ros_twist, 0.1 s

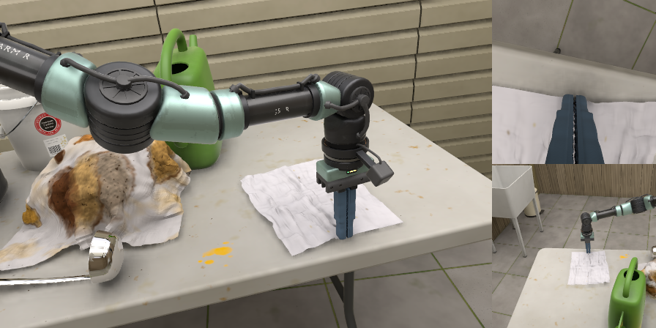R 368 -443 13, -1 0 -100, -72 69 0, 1. Camera -149 -588 444, 75 47 -47, 47 -87 -12

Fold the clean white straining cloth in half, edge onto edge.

twist: {linear: {x: 0.006, y: 0.008, z: 0.020}, angular: {x: 0.00, y: 0.00, z: 0.00}}
gripper: {position: 0.000}
